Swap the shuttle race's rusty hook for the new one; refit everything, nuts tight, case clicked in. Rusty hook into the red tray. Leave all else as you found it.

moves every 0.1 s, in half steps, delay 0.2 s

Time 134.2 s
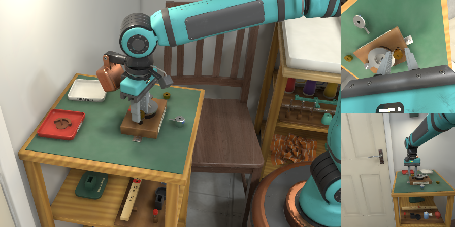C538 R482659449500600500478500402033

R502496500500364500500
R502498500500366500500
R502498501500366500500
R502498501500366500500
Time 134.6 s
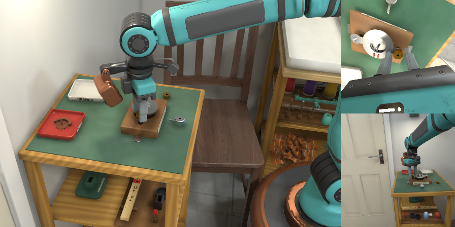C538 R482659449500600500557500418033

R501498501499366501500
R501498502500366500500
R501498502500372500500
R502498500500410500500
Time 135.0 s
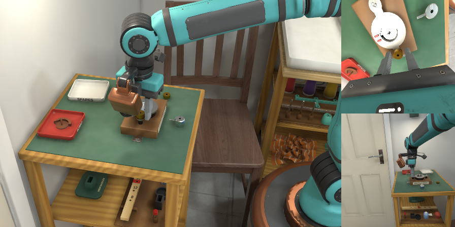C538 R482659449500600500599500485033

hold
hold
hold
R500498500500500500500
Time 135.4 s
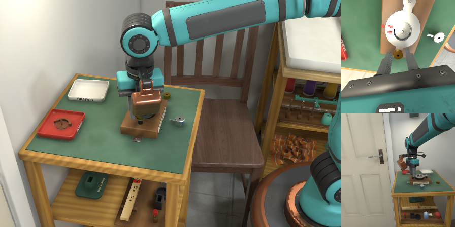C538 R482659449500600500597500525033

hold
hold
R502496500500500500467
hold
hold
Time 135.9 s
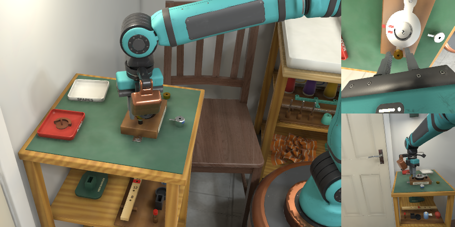C538 R482659449500600500597500525023

hold
R502498500500504500500
R502498501500520500500
R502498500500544500500
R502498500500578500500
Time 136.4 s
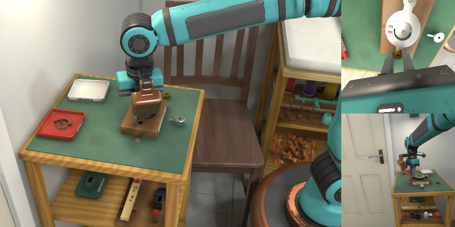C538 R482659449500600500597500524020

R502498500500608500500
R502498500500626500500
R502498500500632500500
R503498501500632500500
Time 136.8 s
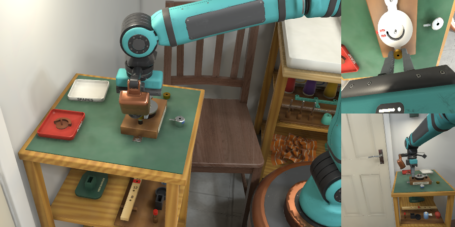C538 R482659449500600500597500475020

R503498501500634500500
R501498501500634500500
R502498501500634500500
R502498501500632500500
